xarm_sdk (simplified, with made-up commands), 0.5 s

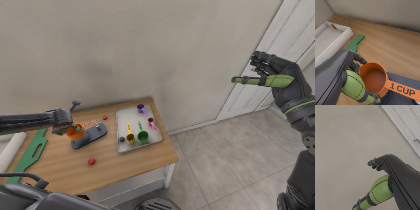R 455 -161 513, 58 81 -2, 77 -54 35, 96, tips 15 -12 123, 21 106 124, 4 106 125, -13 107 122, -28 104 102. L 340 582 115, 23 3 -97, 6 -100 -1, 56, tips 15 2 125, 15 -93 126, 6 -45 63, -10 -43 56, -22 -42 51. Base. Camera 103 21 637, 72 17 -67, 23 -97 0
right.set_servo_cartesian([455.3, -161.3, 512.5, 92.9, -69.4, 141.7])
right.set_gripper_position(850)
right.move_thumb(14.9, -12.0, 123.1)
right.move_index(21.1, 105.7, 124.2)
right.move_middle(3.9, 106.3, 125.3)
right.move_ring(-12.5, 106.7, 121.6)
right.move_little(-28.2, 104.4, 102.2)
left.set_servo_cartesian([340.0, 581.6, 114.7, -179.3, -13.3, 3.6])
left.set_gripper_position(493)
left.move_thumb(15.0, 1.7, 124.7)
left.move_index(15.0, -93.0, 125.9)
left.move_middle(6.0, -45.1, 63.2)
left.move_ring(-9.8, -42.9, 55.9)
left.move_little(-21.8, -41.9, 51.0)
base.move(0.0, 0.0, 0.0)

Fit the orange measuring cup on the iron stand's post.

right.set_servo_cartesian([455.2, -161.5, 512.6, 92.7, -69.3, 141.9])
left.set_servo_cartesian([339.8, 581.7, 106.4, -179.3, -13.3, 3.5])
left.set_gripper_position(359)
left.move_thumb(15.4, -12.6, 126.0)
left.move_index(15.3, -79.7, 126.9)
left.move_middle(6.0, -45.1, 63.1)
left.move_ring(-9.9, -43.2, 55.7)
left.move_little(-21.4, -41.9, 51.0)
base.move(0.1, -0.1, 0.0)
